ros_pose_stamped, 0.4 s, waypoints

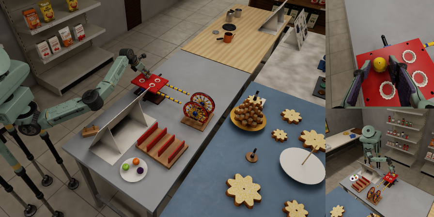R 746 576 163, 37 42 -83, 74 -67 0, 44. Base. Camera 1090 -729 1140, -12 70 -70, 99 17 0
pose: {position: {x: 0.7459, y: 0.5758, z: 0.1632}, orientation: {x: -0.874, y: -0.389, z: -0.265, w: 0.120}}
gripper: {position: 0.0441}
base: {forward: 0.0000, left: 0.0000, turn_left: 0.000}

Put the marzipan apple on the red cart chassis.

pose: {position: {x: 0.7481, y: 0.5717, z: 0.2109}, orientation: {x: -0.874, y: -0.389, z: -0.265, w: 0.120}}
